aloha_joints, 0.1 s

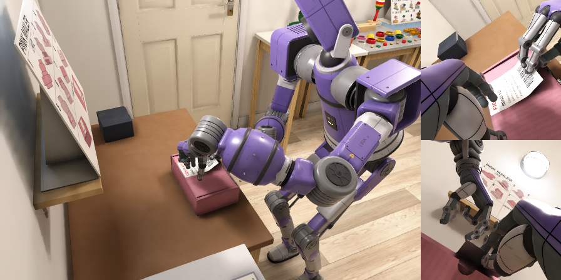R joints 26 16 -42 128 107 43 -111, 479 -29 890, 89 6 -45, 45 3 89, 0, tips 15 40 124, 24 52 125, 6 51 124, -11 43 56. L joints 105 29 -62 81 95 -78 -40, 565 35 914, 0 0 -100, -7 100 0, 44, tips 15 -18 124, 24 -76 126, 6 -77 126, -10 -41 66. Torso joints 346. Base. Camera 830 690 1538, -35 -73 -59, -91 41 2
[1.830, 0.498, -1.079, 1.405, 1.653, -1.355, -0.691, 0.46, 0.015, -0.018, 0.124, 0.024, -0.076, 0.126, 0.006, -0.077, 0.126, -0.010, -0.041, 0.066, 0.449, 0.285, -0.737, 2.232, 1.862, 0.746, -1.940, 0.00, 0.015, 0.040, 0.124, 0.024, 0.052, 0.125, 0.006, 0.051, 0.124, -0.011, 0.043, 0.056, 0.346, 0.000, 0.000, 0.000]

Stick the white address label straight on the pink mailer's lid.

[1.847, 0.384, -1.125, 1.338, 1.637, -1.325, -0.695, 0.46, 0.015, -0.017, 0.124, 0.024, -0.077, 0.125, 0.006, -0.077, 0.126, -0.010, -0.040, 0.066, 0.448, 0.285, -0.737, 2.230, 1.859, 0.745, -1.937, 0.00, 0.014, 0.049, 0.121, 0.023, 0.049, 0.123, 0.005, 0.044, 0.121, -0.011, 0.043, 0.056, 0.347, 0.000, 0.000, 0.000]
